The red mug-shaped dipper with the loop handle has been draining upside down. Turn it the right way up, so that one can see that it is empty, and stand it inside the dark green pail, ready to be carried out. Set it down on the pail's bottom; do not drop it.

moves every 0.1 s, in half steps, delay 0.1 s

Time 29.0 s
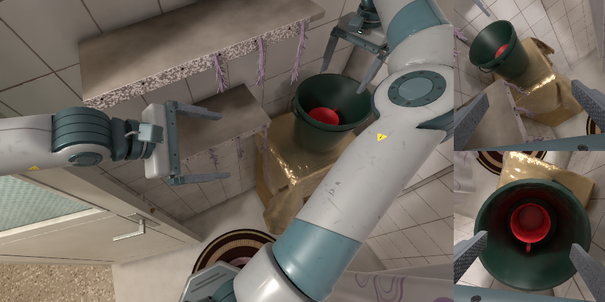C559 R579622381498600496442502582128e563563300 L486600312567567531509534407128e366532255

hold
hold
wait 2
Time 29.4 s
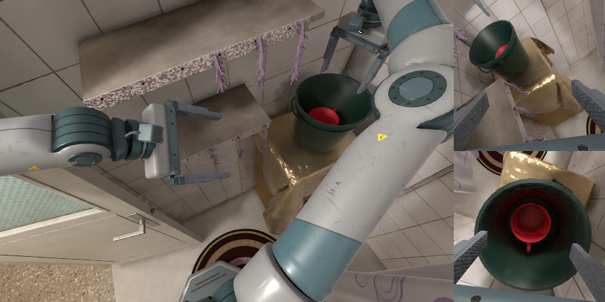C559 R579622381498600496442503582128e563563300 L486600312567567531509534407128e366532255

R499498494
hold
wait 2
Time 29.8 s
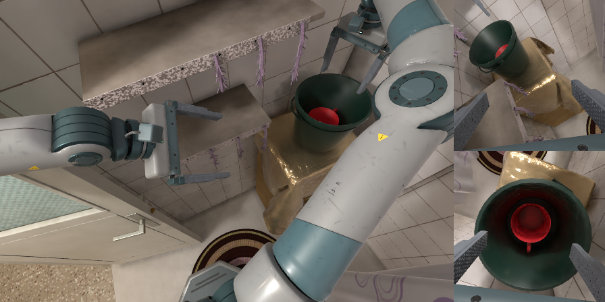C559 R579622380498600496442503582128e563563299 L486600312567567531509534407128e366532255

hold
hold
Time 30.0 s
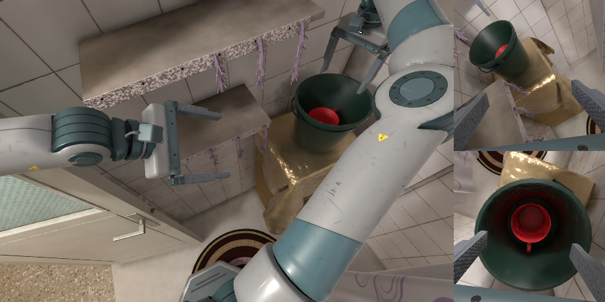C559 R579622380498600496442503582128e563563299 L486600312567567531509534407128e366532255

hold
hold
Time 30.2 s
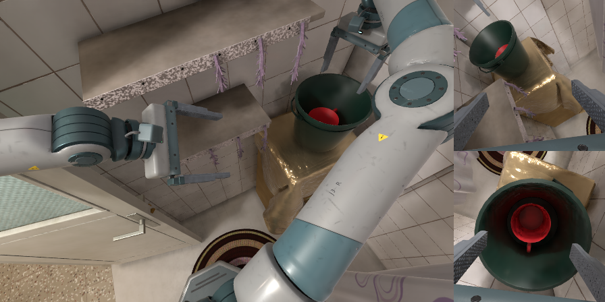C559 R579622380498600496442503582128e563563299 L486600312567567531509534407128e366532255

hold
hold
